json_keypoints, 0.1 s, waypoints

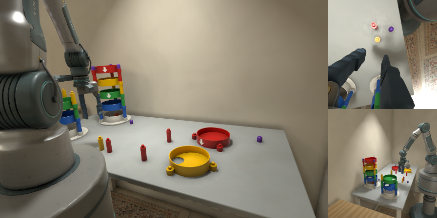R 360 189 164, -1 1 -100, -82 57 1, 42. Base. Camera -181 -462 397, 86 43 -28, 43 -90 -6
{"arm": {"points": [360.6, 188.3, 283.5, 385.2, 171.1, 163.2, 334.3, 206.8, 163.8]}, "base": [0.0, 0.0, 0.000]}

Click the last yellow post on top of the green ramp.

{"arm": {"points": [344.6, 151.8, 223.1, 371.7, 136.1, 103.2, 318.0, 167.4, 103.0]}, "base": [0.0, 0.8, 0.000]}
